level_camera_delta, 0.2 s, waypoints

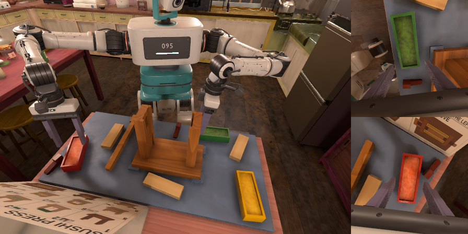R -379 498 415, 1 99 -14, -99 -1 -16, 74. L 114 498 519, -14 99 2, -13 0 -99, 82. Base. Camera 582, 1 67 75, 100 -2 0

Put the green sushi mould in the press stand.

R500500500500500500499 L507497499 B500500500
